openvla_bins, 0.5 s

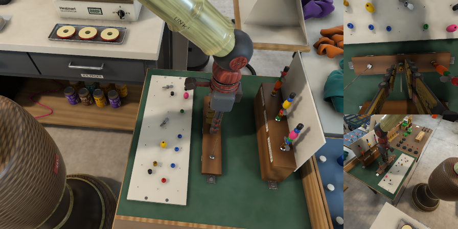R 126 27 727, 1 57 82, 11 -81 57, 22. Camera 665, -1 -57 -82

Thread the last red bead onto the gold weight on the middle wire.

102 123 122 128 128 128 43
